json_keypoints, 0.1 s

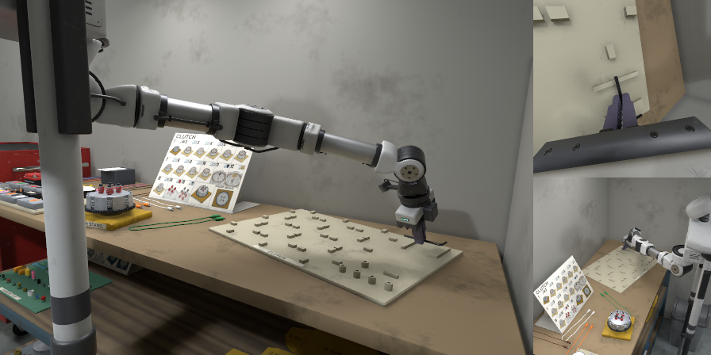R 738 -603 41, 47 -17 -87, 80 -32 50, 4. Base. Camera -174 -592 299, 90 42 -14, 43 -90 4
{"arm": {"points": [681.2, -581.8, 144.5, 727.9, -599.0, 34.6, 747.3, -606.6, 46.7]}, "base": [0.0, 0.0, 0.000]}

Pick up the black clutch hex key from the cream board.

{"arm": {"points": [683.0, -573.3, 190.6, 731.3, -591.1, 81.7, 747.6, -597.5, 91.9]}, "base": [0.0, 0.1, 0.000]}
